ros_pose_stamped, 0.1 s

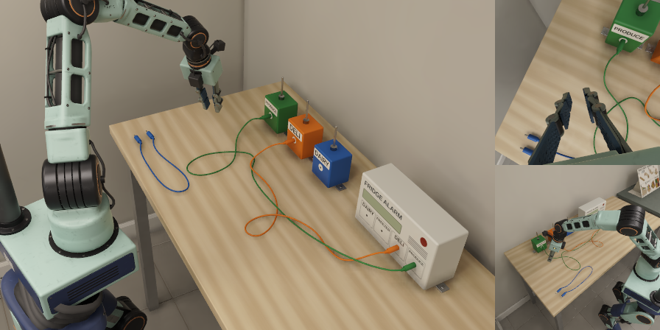R 566 248 114, 31 15 -94, 45 -89 1, 27. Base. Camera -298 -935 1052, 51 60 -62, 77 -64 2
pose: {position: {x: 0.5655, y: 0.2484, z: 0.1142}, orientation: {x: -0.958, y: -0.230, z: -0.168, w: 0.036}}
gripper: {position: 0.0268}
base: {forward: 0.0000, left: 0.0000, turn_left: 0.000}

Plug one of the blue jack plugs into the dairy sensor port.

pose: {position: {x: 0.5409, y: 0.2636, z: 0.1140}, orientation: {x: -0.938, y: -0.302, z: -0.163, w: 0.051}}
